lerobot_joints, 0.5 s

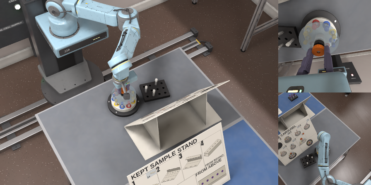R joints -37 81 -98 79 39 124 93, 659 20 115, 0 0 -100, 0 -100 0, 30. Torso joints 485. Camera 1476 -425 1445, -47 32 -82, 52 85 3
{"j1.pos": -37.1, "j2.pos": 80.9, "j3.pos": -98.5, "j4.pos": 79.2, "j5.pos": 39.1, "j6.pos": 124.4, "j7.pos": 93.4, "grip.pos": 41, "t1.pos": 484.7}

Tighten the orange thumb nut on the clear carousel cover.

{"j1.pos": -37.3, "j2.pos": 84.2, "j3.pos": -103.3, "j4.pos": 80.6, "j5.pos": 38.9, "j6.pos": 130.8, "j7.pos": 109.8, "grip.pos": 0, "t1.pos": 483.5}
